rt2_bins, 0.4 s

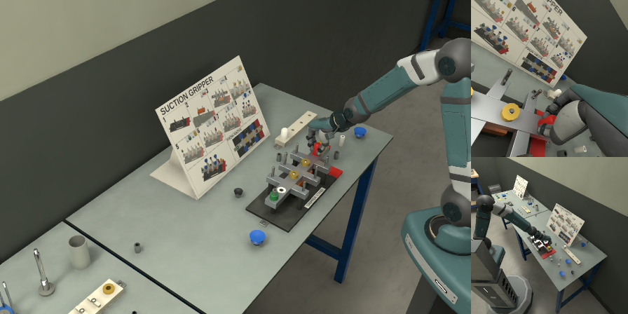R 213 -467 919, 0 -1 -100, 28 -96 1, 11, tips 16 32 124, 20 57 125, 3 58 124. Base. Camera 898 681 1906, -27 -74 -62, -95 31 5

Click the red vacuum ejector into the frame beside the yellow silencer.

0 128 128 132 128 128 128 189 126 107 133 128 145 131 126 143 131 128 128 128
